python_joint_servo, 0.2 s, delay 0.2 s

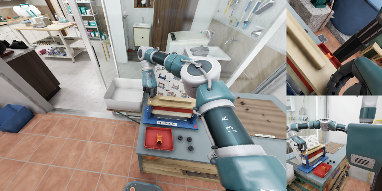R joints 99 -5 -115 40 130 -114 -157, 560 25 201, 1 1 -100, -95 -33 -1, 18, tips 14 30 124, 24 62 125, 6 63 125, -10 43 56, -22 42 51. Torso joints 780. Base. Camera 135 11 622, 69 10 -72, 14 -99 0
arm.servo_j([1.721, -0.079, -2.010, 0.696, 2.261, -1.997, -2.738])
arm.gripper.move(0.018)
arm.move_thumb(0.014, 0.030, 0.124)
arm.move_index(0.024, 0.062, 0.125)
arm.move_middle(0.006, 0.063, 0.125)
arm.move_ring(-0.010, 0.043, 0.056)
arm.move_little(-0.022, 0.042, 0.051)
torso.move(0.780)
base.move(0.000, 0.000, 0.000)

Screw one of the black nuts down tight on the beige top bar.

arm.servo_j([1.653, 0.147, -1.778, 0.859, 2.342, -1.749, -2.006])
arm.gripper.move(0.002)
arm.move_thumb(0.015, 0.043, 0.120)
arm.move_index(0.023, 0.057, 0.124)
arm.move_middle(0.006, 0.057, 0.122)
arm.move_ring(-0.011, 0.042, 0.056)
arm.move_little(-0.021, 0.041, 0.051)
torso.move(0.781)
